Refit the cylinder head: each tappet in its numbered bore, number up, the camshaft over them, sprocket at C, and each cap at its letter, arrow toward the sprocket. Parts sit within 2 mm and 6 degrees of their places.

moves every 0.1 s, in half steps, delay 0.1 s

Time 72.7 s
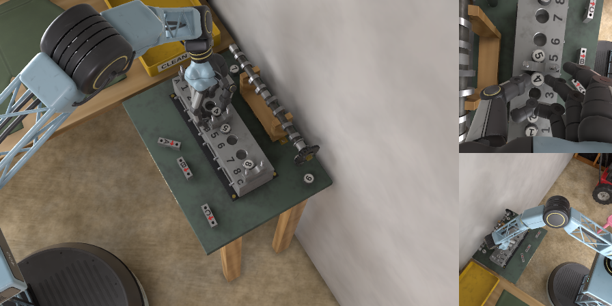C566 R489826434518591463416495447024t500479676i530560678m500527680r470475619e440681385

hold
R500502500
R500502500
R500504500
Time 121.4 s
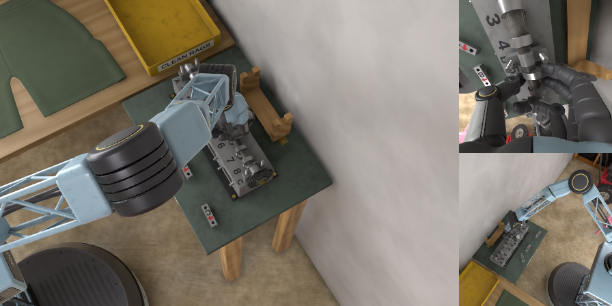C566 R498826417510599503597490523035t500467678i530518674m500525673r470474631e464681331

Rt500502499i500516504m500516503r500501500
Ri500514502m500516502r500501499
Ri500513501m500512501r500501498
Ri500512499
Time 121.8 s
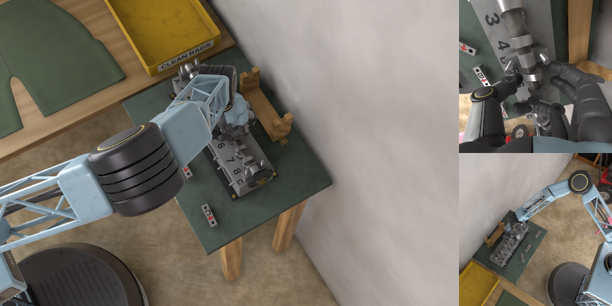C566 R498827417510599503597490523060t500463677i530537678m500546677r470474629e465681331

Ri500511499r500501498
Ri500508499
R500496500r500501498
R497472497500502500500e489476497
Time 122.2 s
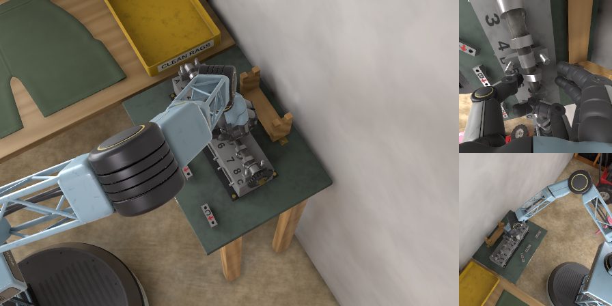C566 R498827417510599503597490523064t500464677i530549677m500550677r470475627e465681331

R491448495502504499500
R481444488510514501500t500501500i500501501m500500501
R472458481518524501500i500500501
R469478478522530502500t500501499
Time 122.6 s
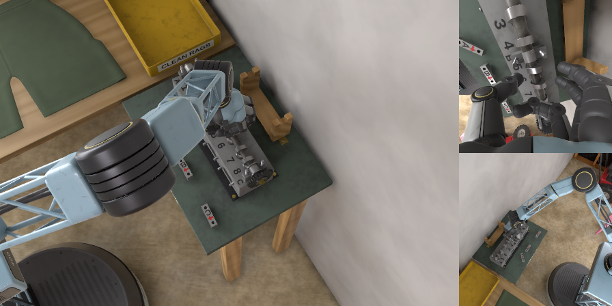C566 R495817415510599507598489515064t500464677i530551678m500551677r470475626e460671326

R466494480520532502500
R466506481520532502500
R466510480520530502500
R468510480521528500500e466454523
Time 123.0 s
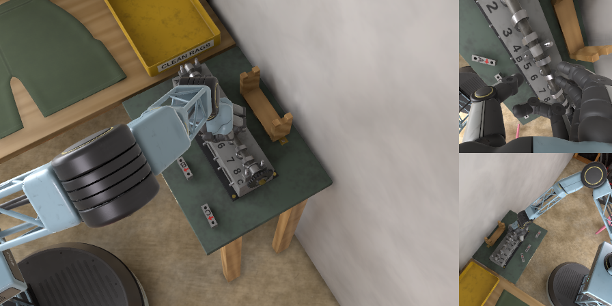C566 R490816412512598518599488494062t500465676i530550678m500550678r470475626e457665323

R470510483519526499500e455446553
R476508489515522498500e455454560
R486504492509516498500e468472545
R490504491506510500500
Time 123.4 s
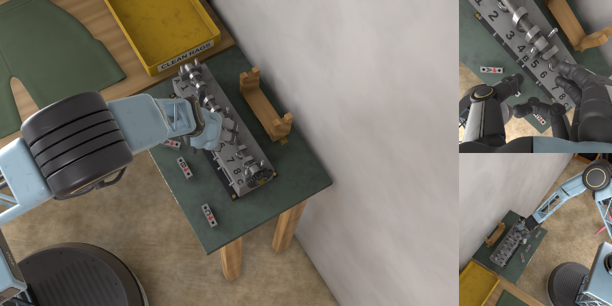C566 R484818409518594528596490474062t500465676i530550678m500550678r470475626e448655332

R488504490504508501500e489490516
R482510490504508501500e511506483
R484510491504510499500e530522448
R492504493507510498500e536532427
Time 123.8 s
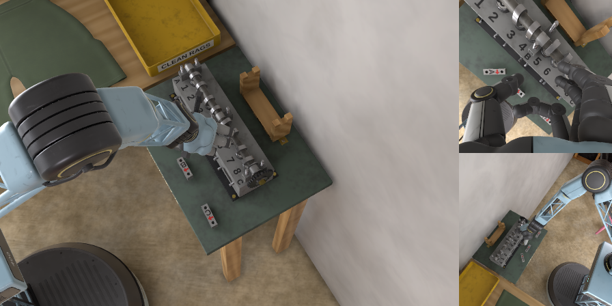C566 R481819407519593531594491467062t500465676i530550678m500550678r470475626e447653334

R488502492509514497500e541542412
R480504490512518495500e546554401
R475508486516522496500e549564400
R474512484518526495500
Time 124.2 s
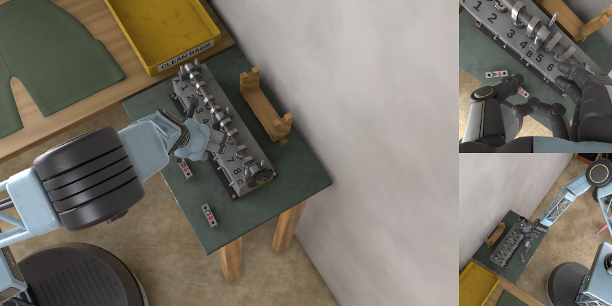C566 R477820405526590534589491455062t500465676i530550678m500550678r470475626e457665312

R467514484519530491500
R465514483520530489500
R465516483520530489500
R463522483518532489500
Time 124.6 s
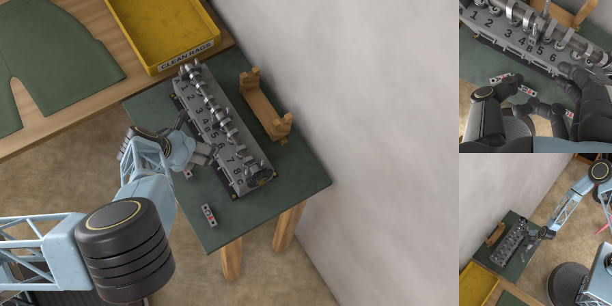C566 R471823401539583539577494437062t500465676i530550678m500550678r470475626e466685294

R463532483518532489500
R467548486516528490500e534618500
R471562485513524491500e530616513
R481562492508514494500
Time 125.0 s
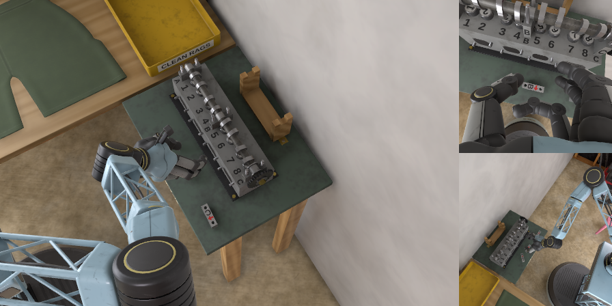C566 R465830398553575539561498421062t500465676i530550678m500550678r470475626e473709292

R490552497
R499530498
hold
hold
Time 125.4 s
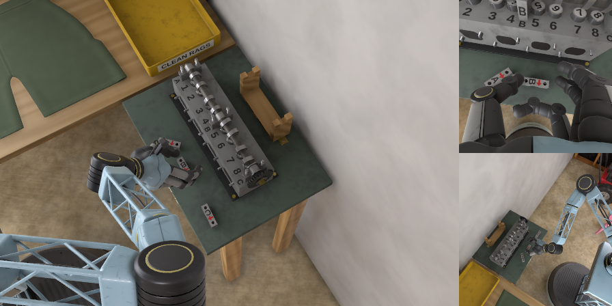C566 R463838398556573539558499419062t500465676i530550678m500550678r470475626e475717293

hold
Rt500486500r500500494
Rt500482500r500499494
Rt500484500r500499494
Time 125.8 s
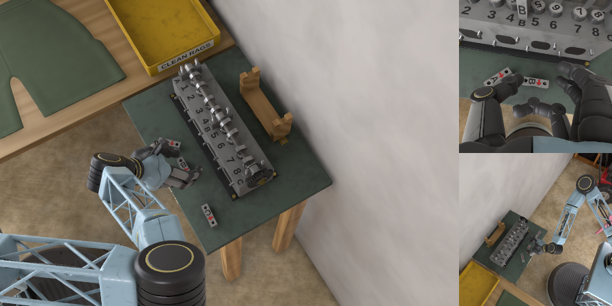C566 R463839397556573539558498419064t500463676i530550678m500550678r470475625e475717293

hold
hold
hold
hold
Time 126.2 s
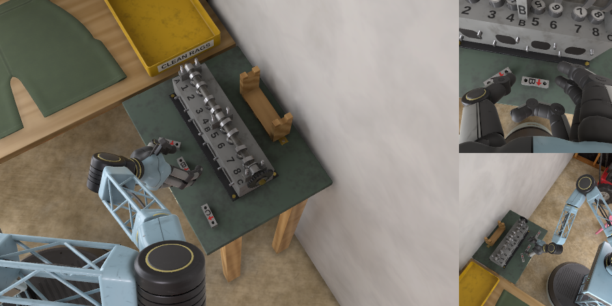C566 R463839397556573538558498419080t500448676i530550678m500550678r470475619e475717293

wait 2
R500520500
R500538500
R500546500
R502540501501500498500
R498526499
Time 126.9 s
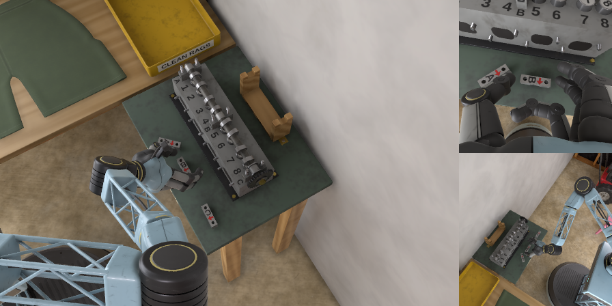C566 R463846397556573538558498419080t500448676i530550678m500550678r470475619e475725295

hold
R500500500
hold
Rt500512500m500488500
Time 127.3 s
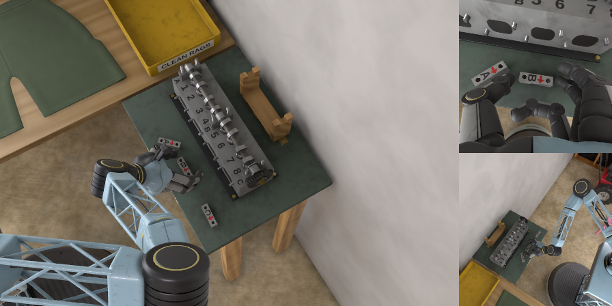C566 R463848398556573539558498419080t500448676i530550678m500550678r470475619e476726295

hold
hold
Rt500505500m500494500
Rt500507500m500493500
